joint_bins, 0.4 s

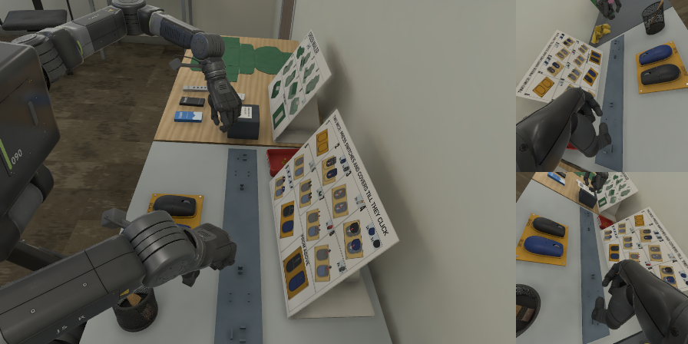R joints 111 63 -108 106 111 -50 -25, 472 -224 952, 0 1 -100, 50 87 1, 11, tips 17 28 107, 17 66 108, 6 43 74, -10 40 66, -21 39 59. L joints 108 65 -103 105 110 -53 -26, 472 236 952, 0 0 -100, -50 86 0, 5, tips 18 -32 106, 18 -62 108, 7 -43 74, -10 -40 66, -22 -39 60. Torso joints 252. Base. Camera 525 -576 1493, 6 76 -65, 100 -2 7

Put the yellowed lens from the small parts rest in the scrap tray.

done
